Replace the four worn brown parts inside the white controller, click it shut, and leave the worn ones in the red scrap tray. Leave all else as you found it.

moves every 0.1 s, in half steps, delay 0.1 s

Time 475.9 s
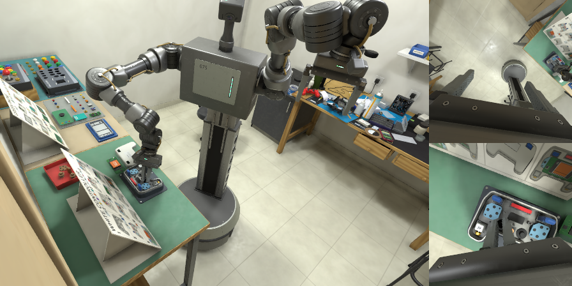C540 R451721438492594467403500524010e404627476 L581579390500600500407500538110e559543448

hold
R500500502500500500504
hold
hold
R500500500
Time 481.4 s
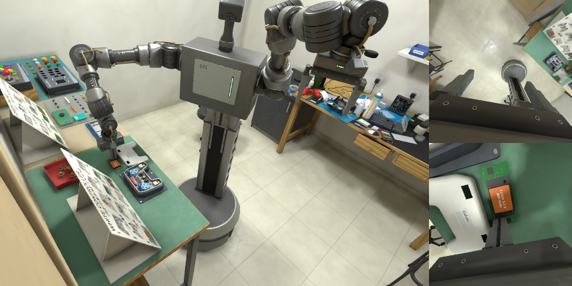C540 R404728477500600500424500435003e375622517 L581579390500600500407500538110e559543448

R500494500
R500486500
R502466500
R502444500
R518428488
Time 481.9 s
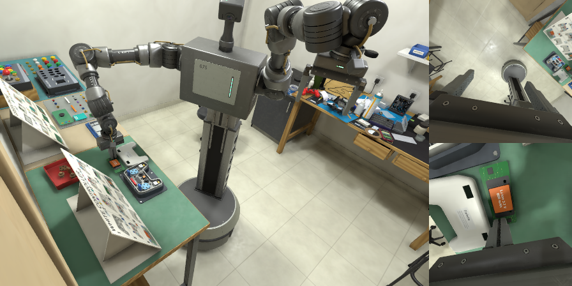C540 R404724477500600500424500435003e374619518 L581579390500600500407500538110e559543448

R544426469
R575440451e531460427
R592460437e546472403
R601482430e555484394
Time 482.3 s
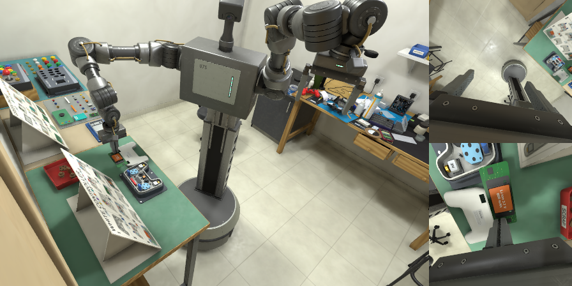C540 R413711471500600500424500435003e379611507 L581578390500600500407500538110e559543448

R601494430e565498393
R594498437e564498405
R581498447
R561500459
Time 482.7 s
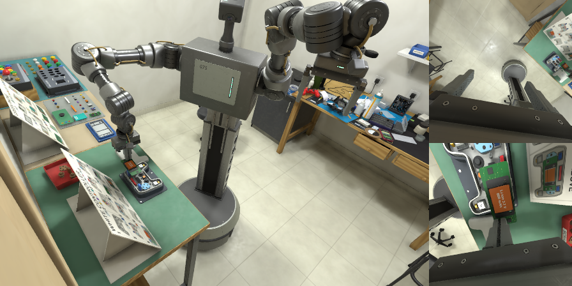C540 R432710458500600500424500435003e391611488 L581579390500600500407500538110e559543448

R542502473
R522500485
hold
hold
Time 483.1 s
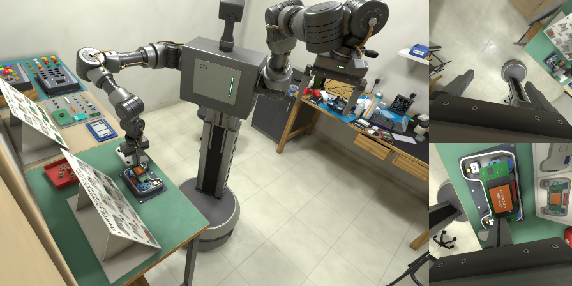C540 R439710453500600500424500435003e396611483 L581579390500600500407500538110e559543448

hold
hold
R500500500500498500500
hold
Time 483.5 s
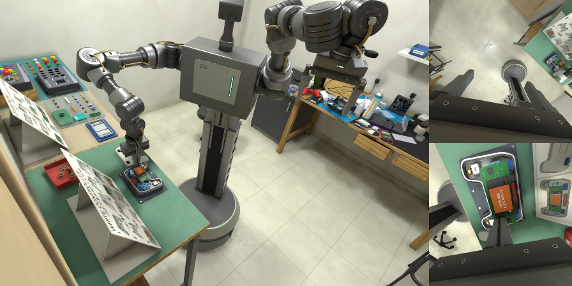C540 R439710453500600500424500435003e395611483 L581579390500600500407500538110e559543448

hold
hold
R500514500
R502530500
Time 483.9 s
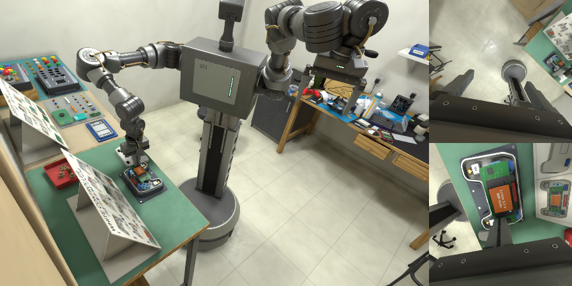C540 R439710453500600500425500434003e396612483 L581579390500600500407500538110e559543448

R502540500
R500538500
R498532500
R500526500
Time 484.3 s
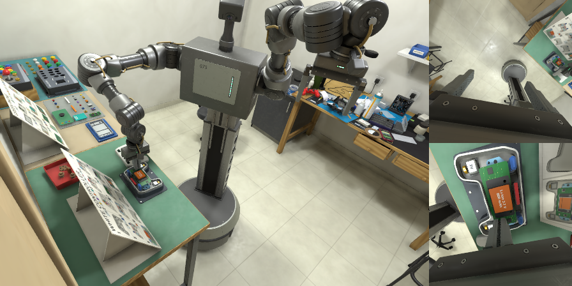C540 R439718453500600500425500434003e396617482 L581579390500600500407500538110e559543448

R500514500
hold
hold
R500500500500500500510
R500500500500500500506
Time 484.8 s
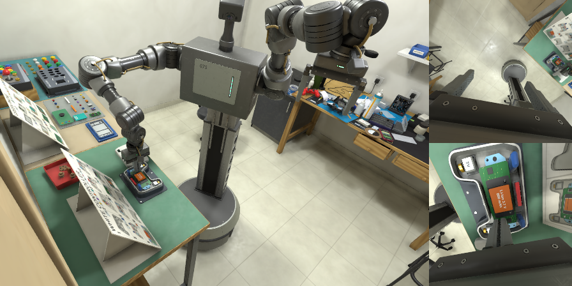C540 R439720453500600500425500434003e396619482 L581579390500600500407500538110e559543448

hold
hold
hold
hold
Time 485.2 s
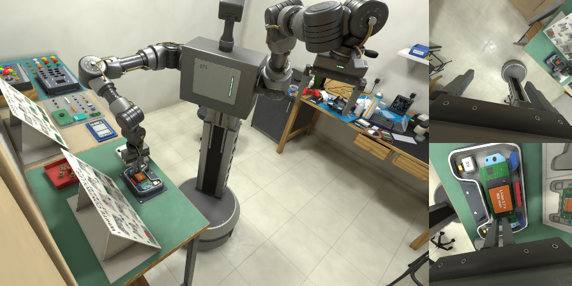C540 R439720453500600500425500434009e396619482 L581579390500600500407500538110e559543448

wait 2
R500488500
R500476500
R500466500
R500468500
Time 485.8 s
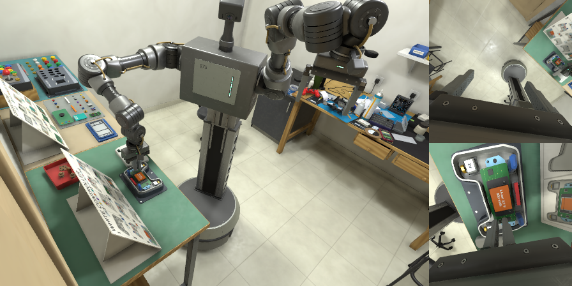C540 R439716453500600500425500434009e396616483 L581579390500600500407500538110e559543448

R500478500
hold
hold
hold
R495494511500500500540
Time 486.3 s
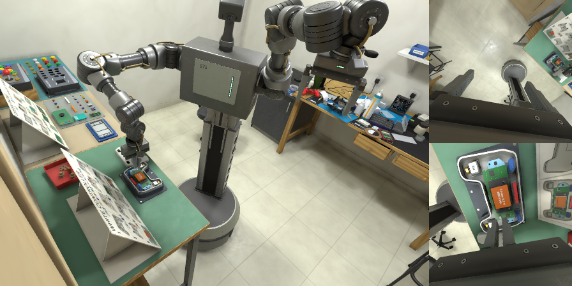C540 R439713453500600500425500434009e396614483 L581579390500600500407500538110e559543448

R485490524498500500540
R467490552498500500540
R450496579500500500540
R440502597502500500540e437498583
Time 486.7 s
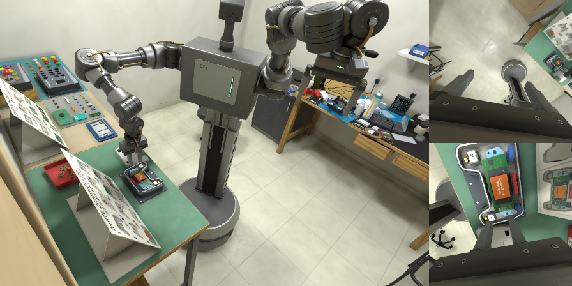C540 R434712461500600499425500434048e389614491 L581579390500600500407500538110e559543448

R435508601502502500540e438502591
R440522595500502500530e444514592
R447534584e453524585
R465544558
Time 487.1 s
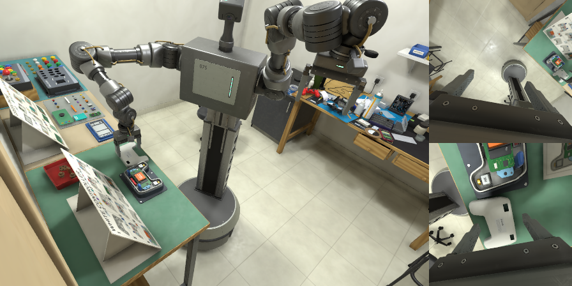C540 R422715479500600500424500435092e378616508 L581578390500600500407500538110e559543448

R482542530
R495526509
hold
R500500498
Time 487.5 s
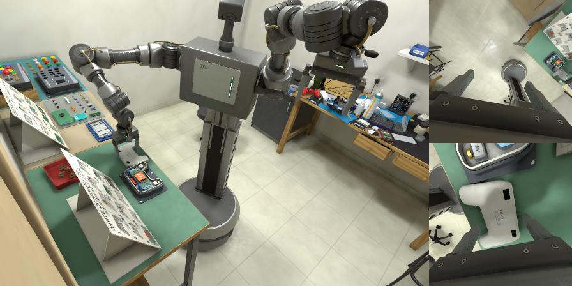C540 R420721483500600500424500435092e377620512 L581579390500600500407500538110e559543448

hold
R500500500
hold
hold
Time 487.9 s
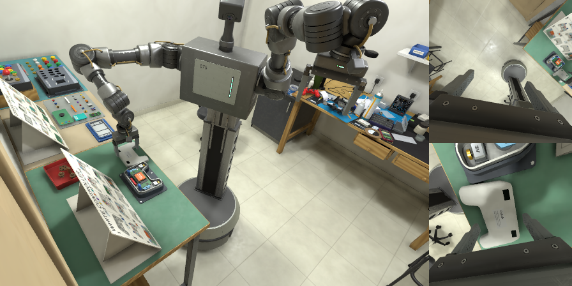C540 R420721483500600500424500435092e377620512 L581579390500600500407500538110e559543448

hold
hold
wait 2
R500516500
R502532500
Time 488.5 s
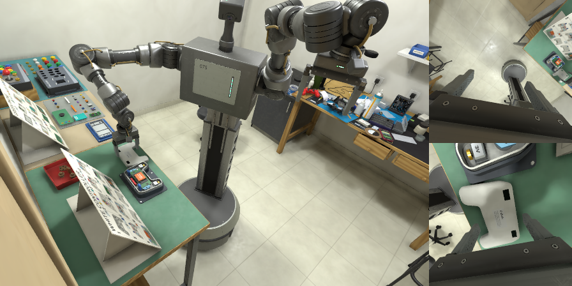C540 R420722483500600500424500435092e377620512 L581579390500600500407500538110e559543448

R502538500
R500532500
R500518500
hold
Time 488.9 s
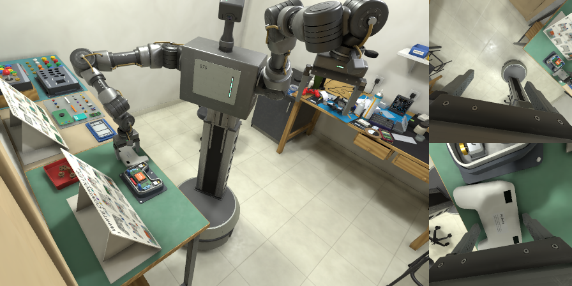C540 R420728483500600500424500435092e377625511 L581579390500600500407500538110e559543448

R500500500
hold
hold
R500500500500500500478
hold
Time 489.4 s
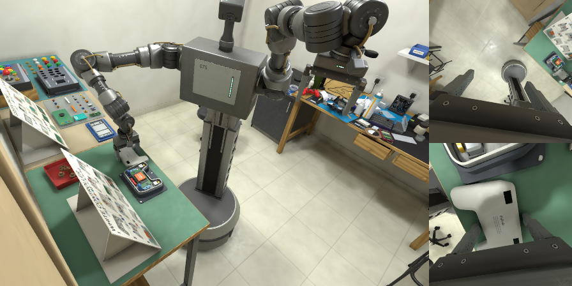C540 R420728483500600500424500435088e377625511 L581579390500600500407500538110e559543448

hold
hold
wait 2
R500492500
R500480500500500500490
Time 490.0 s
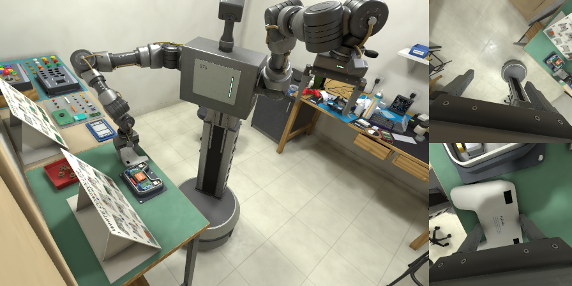C540 R420728483500600500424500435078e377625511 L581579390500600500407500538110e559543448

R502456496
R505432491
R518420470e511438475
R534428440
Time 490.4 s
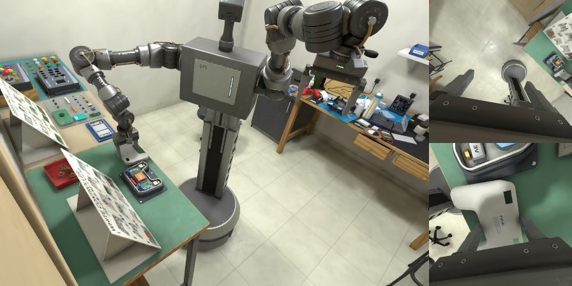C540 R421719482500600499424500435077e377617510 L581579390500600500407500538110e559543448

R551450414
R559474398
R559490394
R559498392
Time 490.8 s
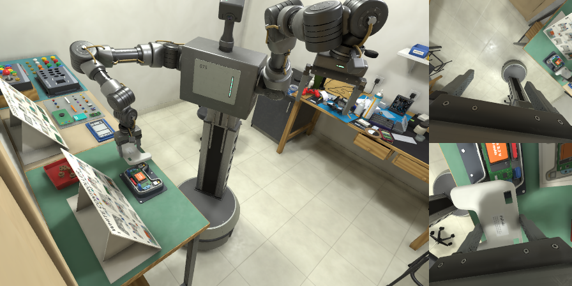C540 R430710466500600500424500435077e387612493 L581579390500600500407500538110e559543448

R557500398
R556500406e567498428
R546498421
R533498444
